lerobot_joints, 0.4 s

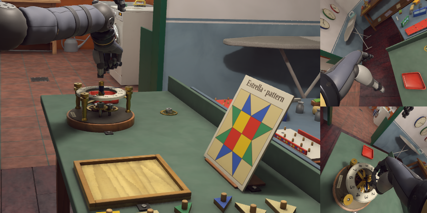R joints 21 75 -26 113 95 -54 -30, 464 -308 932, 5 6 -100, 61 78 8, 0, tips 18 40 107, 19 52 108, 6 44 75, -10 40 66, -21 39 60. L joints 84 6 -61 78 43 -98 57, 630 -25 1109, 0 0 -100, -100 0 0, 96, tips 15 12 123, 21 -106 124, 4 -106 125, -13 -107 122, -28 -104 102. Torso joints 695. Base. Camera -137 -1465 1230, 55 79 -28, 83 -56 5
{"right_j1.pos": 21.1, "right_j2.pos": 75.4, "right_j3.pos": -26.1, "right_j4.pos": 112.8, "right_j5.pos": 94.7, "right_j6.pos": -53.6, "right_j7.pos": -29.6, "right_grip.pos": 0, "right_thumb_x.pos": 17.6, "right_thumb_y.pos": 40.0, "right_thumb_z.pos": 107.0, "right_index_x.pos": 19.1, "right_index_y.pos": 52.1, "right_index_z.pos": 108.3, "right_middle_x.pos": 5.9, "right_middle_y.pos": 43.5, "right_middle_z.pos": 74.5, "right_ring_x.pos": -10.0, "right_ring_y.pos": 40.2, "right_ring_z.pos": 66.4, "right_little_x.pos": -21.4, "right_little_y.pos": 38.9, "right_little_z.pos": 59.5, "left_j1.pos": 84.4, "left_j2.pos": 5.9, "left_j3.pos": -61.2, "left_j4.pos": 77.5, "left_j5.pos": 43.3, "left_j6.pos": -98.2, "left_j7.pos": 56.9, "left_grip.pos": 100, "left_thumb_x.pos": 15.1, "left_thumb_y.pos": 12.0, "left_thumb_z.pos": 123.1, "left_index_x.pos": 21.1, "left_index_y.pos": -105.7, "left_index_z.pos": 124.2, "left_middle_x.pos": 4.0, "left_middle_y.pos": -106.2, "left_middle_z.pos": 125.3, "left_ring_x.pos": -12.5, "left_ring_y.pos": -106.9, "left_ring_z.pos": 121.5, "left_little_x.pos": -28.1, "left_little_y.pos": -104.4, "left_little_z.pos": 102.2, "t1.pos": 694.9, "forward.pos": 0.0, "left.pos": 0.0, "turn_left.pos": 0.0}

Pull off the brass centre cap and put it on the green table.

{"right_j1.pos": 20.8, "right_j2.pos": 75.2, "right_j3.pos": -26.3, "right_j4.pos": 112.5, "right_j5.pos": 94.5, "right_j6.pos": -53.2, "right_j7.pos": -29.9, "right_grip.pos": 1, "right_thumb_x.pos": 17.6, "right_thumb_y.pos": 42.9, "right_thumb_z.pos": 104.1, "right_index_x.pos": 19.2, "right_index_y.pos": 48.2, "right_index_z.pos": 106.5, "right_middle_x.pos": 6.0, "right_middle_y.pos": 43.6, "right_middle_z.pos": 69.4, "right_ring_x.pos": -9.9, "right_ring_y.pos": 40.2, "right_ring_z.pos": 61.4, "right_little_x.pos": -20.5, "right_little_y.pos": 39.5, "right_little_z.pos": 56.0, "left_j1.pos": 84.4, "left_j2.pos": 5.9, "left_j3.pos": -61.2, "left_j4.pos": 77.5, "left_j5.pos": 43.3, "left_j6.pos": -98.2, "left_j7.pos": 56.9, "left_grip.pos": 100, "left_thumb_x.pos": 15.1, "left_thumb_y.pos": 12.0, "left_thumb_z.pos": 123.1, "left_index_x.pos": 21.1, "left_index_y.pos": -105.7, "left_index_z.pos": 124.2, "left_middle_x.pos": 4.0, "left_middle_y.pos": -106.2, "left_middle_z.pos": 125.3, "left_ring_x.pos": -12.5, "left_ring_y.pos": -106.9, "left_ring_z.pos": 121.5, "left_little_x.pos": -28.1, "left_little_y.pos": -104.4, "left_little_z.pos": 102.2, "t1.pos": 694.9, "forward.pos": -0.2, "left.pos": 0.0, "turn_left.pos": 0.0}
